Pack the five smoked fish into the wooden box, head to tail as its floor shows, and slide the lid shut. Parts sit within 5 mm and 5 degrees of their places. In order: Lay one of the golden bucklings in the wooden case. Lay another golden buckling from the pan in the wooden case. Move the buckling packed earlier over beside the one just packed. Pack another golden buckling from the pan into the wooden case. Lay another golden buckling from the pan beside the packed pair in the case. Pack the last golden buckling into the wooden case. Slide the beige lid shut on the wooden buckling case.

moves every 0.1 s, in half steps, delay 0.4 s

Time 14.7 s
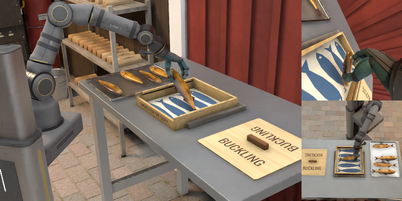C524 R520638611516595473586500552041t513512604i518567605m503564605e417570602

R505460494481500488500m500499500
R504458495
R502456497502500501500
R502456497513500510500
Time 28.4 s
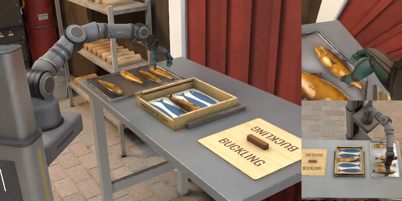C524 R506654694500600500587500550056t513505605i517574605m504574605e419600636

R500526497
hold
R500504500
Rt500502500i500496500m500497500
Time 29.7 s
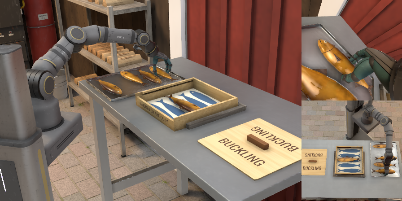C524 R505661694500600500587500550048t513508605i518568605m504568606e419602637

R500464500t501510499m500495499
R500454500i500493499
R500454500
R500468500
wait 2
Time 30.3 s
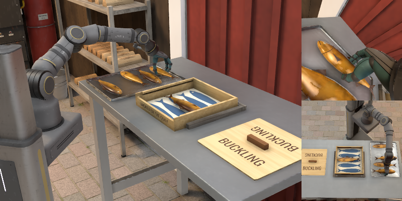C524 R505659694500600500587500550044t513510604i518566605m504567605e419601636

hold
R501478496
R504456488
R517438465501500498500
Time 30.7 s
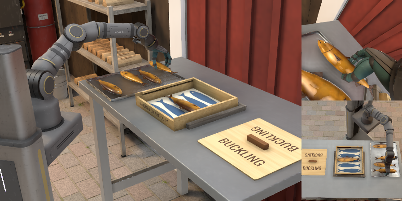C524 R505653694500600500587500550043t513510604i518566605m504567605e419599635

R530436438502500497500
R545454409504500495500e502452468
R557474387505500494500
R561492375505498494500
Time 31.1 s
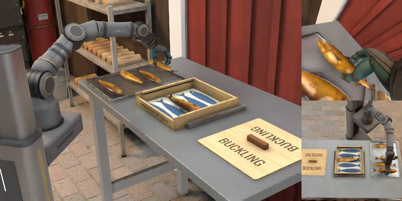C524 R505651693500600500587500550043t513510604i518566605m504567605e419598635

R563498372503498492500
R562498371503498492500
R560498372503500492500
R562498371505500494500
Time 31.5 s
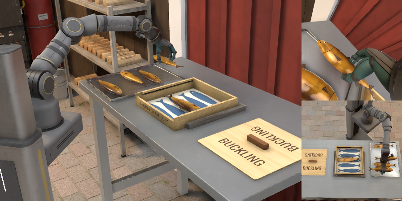C524 R512642681502600502587497550043t513510604i518566605m504566605e419591630

R563498372505498494500
R563500372505498494500
R562498374503498492500e544502446
R561498375503498492500e545510449
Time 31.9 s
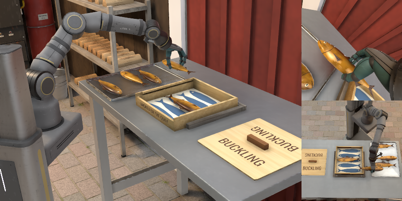C524 R522642659507600504586492550043t513510604i518566605m504566605e424584621

R557498380505498491500
R549504397507500490500
R538508418511500486500
R522518449517500478500
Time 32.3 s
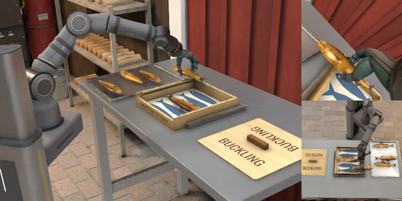C524 R533642638510599507585488551043t513510604i518566605m504566605e431582611

R509526472522498469500
R500530487522500464500
R496530495520500467500
R494524498515500474500
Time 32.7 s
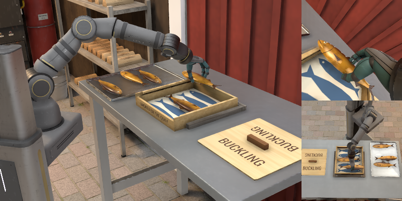C524 R542643620516598511584481551043t513510604i518566605m504566605e438584602

R496518499512500481500
R498510499507500488500
R500504500
hold
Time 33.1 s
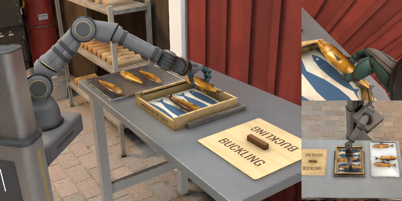C524 R544647617533592523578460547043t513510604i518566605m504566605e438582595

hold
hold
hold
hold
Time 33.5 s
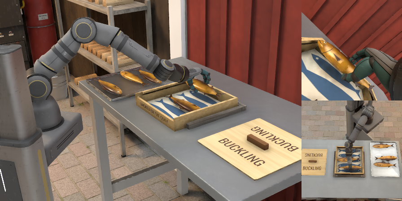C524 R544650616541587528574451545043t513510604i518566605m504566605e439582593

R498498503
hold
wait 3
R503514502
R505528504
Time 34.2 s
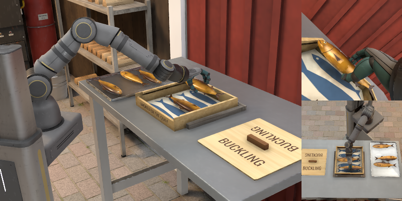C524 R543650617541587528574451545043t513510604i518566605m504566605e439582593

R505538506
R505536506498500499500
R505532506
R505526504
R503518502
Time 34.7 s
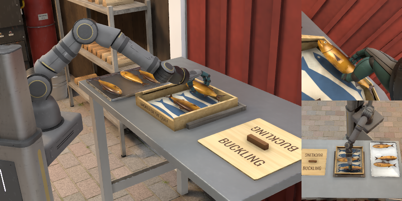C524 R544653617541587528574451545043t513510604i518566605m504566605e440583594

hold
hold
hold
R499498502
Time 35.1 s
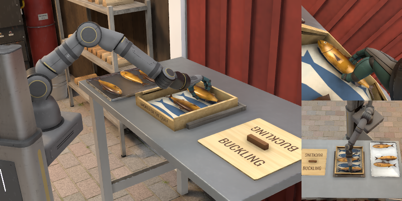C524 R545658618541587527574451545043t513510604i518566605m504566605e442587595

hold
Rt500505500i500497500m500498500
Rt500501500i500499500m500499500
Rt500499500i500501500m500501500
Rt500498500i500502500m500502500
R500490500t500499500
R500470500
R498448499t500501500i500501500m500501500
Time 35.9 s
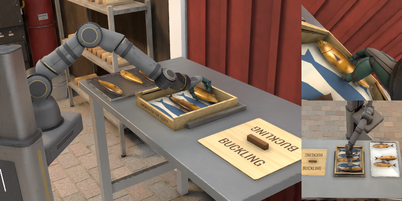C524 R545659618541587527574451545044t513510605i518566605m504567605e443587595

R494426495498500503500
R485426486494500511500t500496500i500505500m500505500
R474438475488498519500
R464458462482498527500
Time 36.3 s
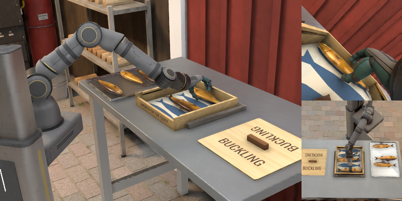C524 R545657618541587527574451545047t513508604i518568605m504568605e442587595

R455476453477498533500
R450486447474500538500
R447494444472500539500
R449502445474500538500
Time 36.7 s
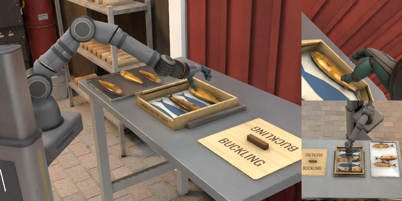C524 R543646616537589525576455547053t513506605i518572605m504572605e437581593

R455514450476498535500
R465526460482498527500
R477534475488498519500
R487532487
